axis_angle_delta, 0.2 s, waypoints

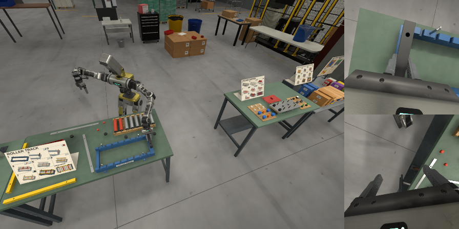R 330 -299 316, -1 0 -100, 26 97 0, 110. L 540 609 122, 32 27 -91, 65 -76 0, 26. Base. Camera 1254 1074 1314, -67 -22 -71, -35 94 3

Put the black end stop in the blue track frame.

right position: 0.0 0.0 0.0
left position: 0.0 0.0 -0.5; gripper: 0.0
base: 0.0 0.0 0.0
